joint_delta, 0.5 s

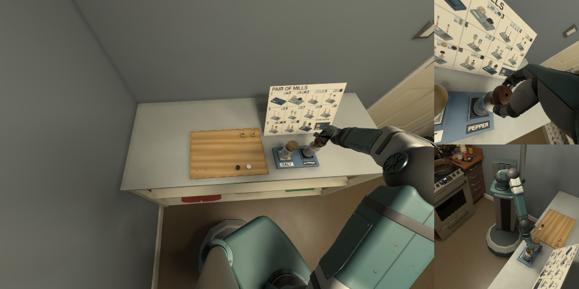R joints -30 48 92 3 0, 613 340 177, 0 0 -100, 87 50 0, 48, tips 15 14 124, 24 76 125, 7 78 125. Torso joints 772. Base. Head 62 62. Camera -30 230 885, 22 42 -88, 88 -47 0

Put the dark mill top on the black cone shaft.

R500526493481500485t501514498i499493499m500492498 B500500500
